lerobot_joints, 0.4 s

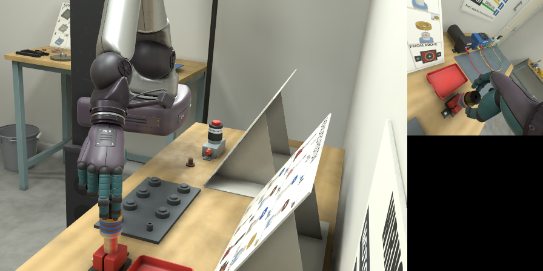R joints 93 29 8 111 35 5 -46, 120 -498 136, -1 1 -100, 24 -97 -1, 47, tips 15 16 124, 24 78 125, 6 78 125, -10 41 66, -22 39 60. Torso joints 752. Base. Camera 354 -1195 536, -11 93 -34, 99 15 8
{"j1.pos": 93.2, "j2.pos": 29.0, "j3.pos": 7.5, "j4.pos": 111.4, "j5.pos": 35.4, "j6.pos": 4.8, "j7.pos": -46.2, "grip.pos": 49, "thumb_x.pos": 15.3, "thumb_y.pos": 15.9, "thumb_z.pos": 124.4, "index_x.pos": 24.2, "index_y.pos": 77.6, "index_z.pos": 125.4, "middle_x.pos": 6.1, "middle_y.pos": 77.5, "middle_z.pos": 125.0, "ring_x.pos": -9.9, "ring_y.pos": 40.5, "ring_z.pos": 65.7, "little_x.pos": -21.6, "little_y.pos": 39.1, "little_z.pos": 59.6, "t1.pos": 752.0, "forward.pos": 0.0, "left.pos": 0.0, "turn_left.pos": 0.0}

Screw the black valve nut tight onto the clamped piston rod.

{"j1.pos": 102.0, "j2.pos": 30.1, "j3.pos": 16.0, "j4.pos": 110.6, "j5.pos": 37.9, "j6.pos": 6.6, "j7.pos": -56.7, "grip.pos": 49, "thumb_x.pos": 15.4, "thumb_y.pos": 15.9, "thumb_z.pos": 124.2, "index_x.pos": 24.2, "index_y.pos": 78.3, "index_z.pos": 125.5, "middle_x.pos": 6.1, "middle_y.pos": 77.8, "middle_z.pos": 125.4, "ring_x.pos": -10.0, "ring_y.pos": 40.5, "ring_z.pos": 65.2, "little_x.pos": -21.1, "little_y.pos": 39.2, "little_z.pos": 59.1, "t1.pos": 752.0, "forward.pos": 0.0, "left.pos": 0.0, "turn_left.pos": 0.0}
